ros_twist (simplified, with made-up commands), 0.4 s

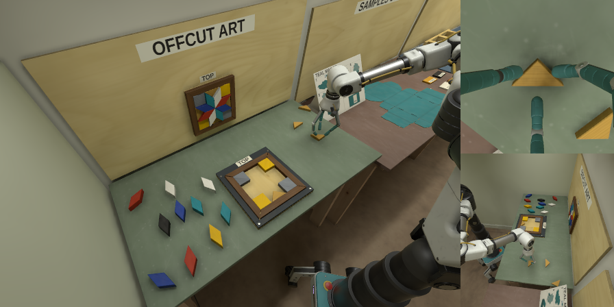R 209 -615 50, 0 1 -100, 90 -43 0, 40, tips 0 -26 200, 23 13 200, -22 13 199. Base. Camera 453 277 788, 17 -66 -73, -98 -20 -5

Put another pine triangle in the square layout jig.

twist: {linear: {x: 0.004, y: 0.001, z: 0.000}, angular: {x: 0.00, y: 0.00, z: 0.00}}
gripper: {position: 0.039}
thumb: {thumb_x: 0.000, thumb_y: 0.000, thumb_z: 0.000}
index: {index_x: 0.000, index_y: 0.000, index_z: 0.000}
middle: {middle_x: 0.000, middle_y: 0.000, middle_z: 0.000}
cmd_vel: {linear: {x: 0.000, y: 0.000}, angular: {z: 0.000}}
